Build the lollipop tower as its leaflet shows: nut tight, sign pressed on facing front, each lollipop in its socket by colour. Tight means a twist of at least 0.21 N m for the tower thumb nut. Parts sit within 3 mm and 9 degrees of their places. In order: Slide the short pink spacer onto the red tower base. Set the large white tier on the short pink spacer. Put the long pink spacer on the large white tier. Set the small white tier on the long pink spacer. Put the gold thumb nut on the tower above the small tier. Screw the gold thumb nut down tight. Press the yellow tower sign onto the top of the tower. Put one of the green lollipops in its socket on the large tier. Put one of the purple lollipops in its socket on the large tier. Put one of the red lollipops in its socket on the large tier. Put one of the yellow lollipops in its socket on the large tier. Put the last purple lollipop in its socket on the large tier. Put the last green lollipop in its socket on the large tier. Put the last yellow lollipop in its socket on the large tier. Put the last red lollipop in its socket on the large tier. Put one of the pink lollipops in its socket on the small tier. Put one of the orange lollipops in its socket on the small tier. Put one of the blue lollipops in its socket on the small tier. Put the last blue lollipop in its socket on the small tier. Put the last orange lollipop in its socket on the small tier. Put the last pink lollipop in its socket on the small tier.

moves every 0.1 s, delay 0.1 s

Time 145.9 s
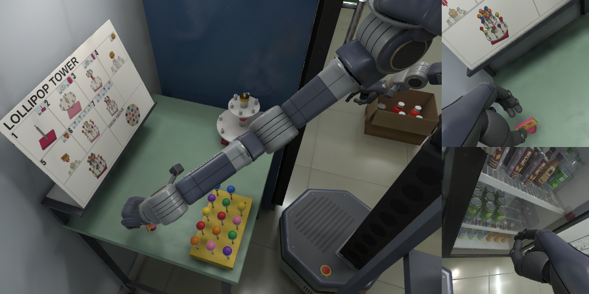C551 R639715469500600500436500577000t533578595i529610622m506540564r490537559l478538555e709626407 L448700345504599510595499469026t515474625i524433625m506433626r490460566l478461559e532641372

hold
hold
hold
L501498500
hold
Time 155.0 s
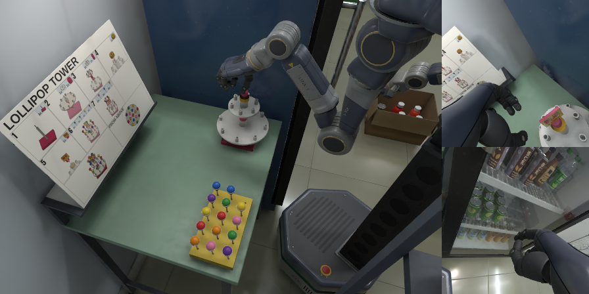C551 R639715469500600500435500576000t533578595i529610622m506540564r490537559l478538555e709626407 L506655422495600505590506456034t514478624i524429625m506428626r490460563l478460557e580661385

L462532468495507508500r500500502
L464537473496507508500r500500502l500500501
L471534481496506507500t501500500r500500502
L480527489497505506500
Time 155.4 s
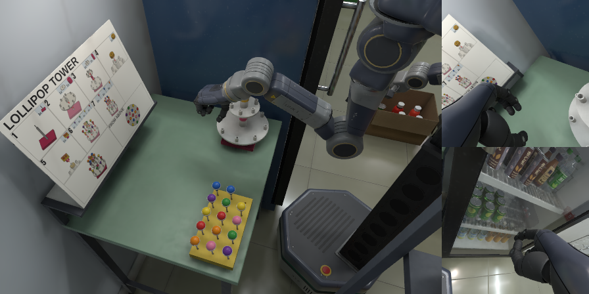C551 R639715469500600500435500576000t533578595i529610622m506540564r490537559l478538555e709626407 L490670409485599499584512447034t515478624i524429625m506428626r490460565l479461560e583661382

L490516495498503504500
hold
L501500500
hold
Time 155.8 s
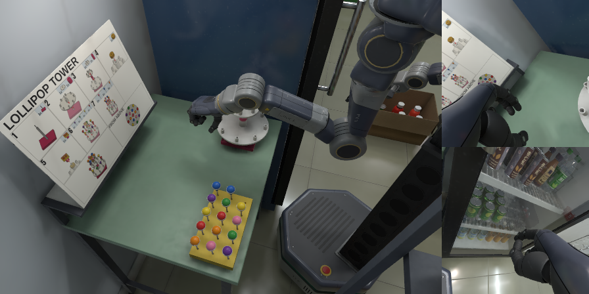C551 R639715469500600500435500576000t533578595i529610622m506540564r490537559l478538555e709626407 L487674408482598498582514444034t515478625i524429625m506428626r490460566l479461560e584661381

B500500501
B497497509
B492493524
B488488540
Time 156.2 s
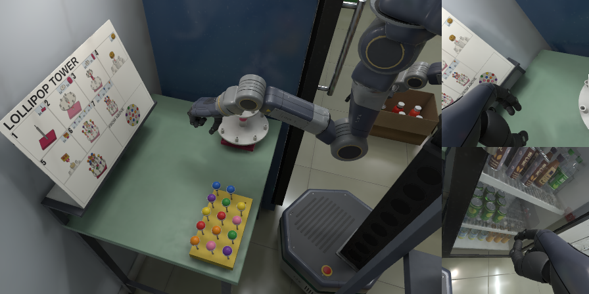C551 R638715469501600500433501574000t533578595i529610622m506540564r490537559l478538555e711626409 L488675403482598497584513447034t515478625i524429625m506428626r490460566l479461560e587661379

B484483553
B481480562
B480480565
B482480563
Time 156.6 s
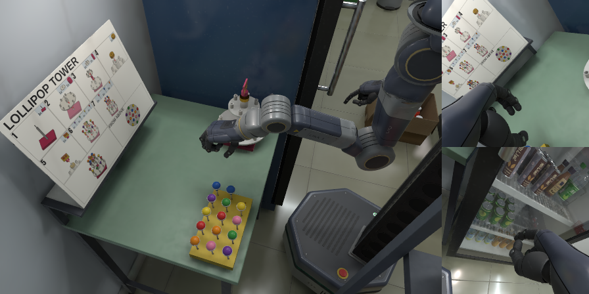C551 R638715468500600500421500561000t533578595i529610622m506540564r490537559l478538555e719626422 L502674376483598494592514463034t515478625i524429625m506428626r490460566l479461560e603661371

B484482556
B487486545
B491492530
B496497513
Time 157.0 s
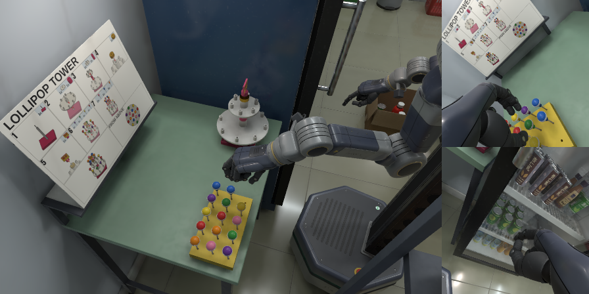C551 R637715468500600500413500549000t533578595i529610622m506540564r490537559l478538555e724626434 L516674358483598491596514476034t515478625i524429625m506428626r490460566l479461560e615661366

hold
hold
hold
hold
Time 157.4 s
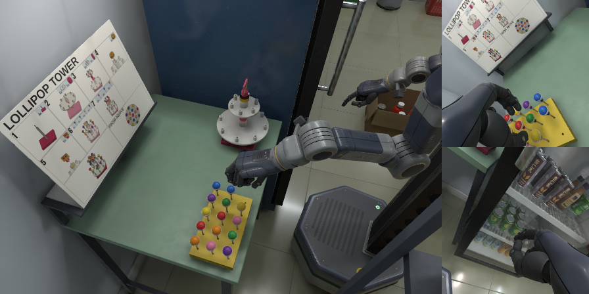C551 R636715468500600500413500549000t533578595i529610622m506540564r490537559l478538555e724626434 L515674357484598491596514477034t515478625i524429625m506428626r490460566l479461560e616661366

hold
L501499500
hold
hold
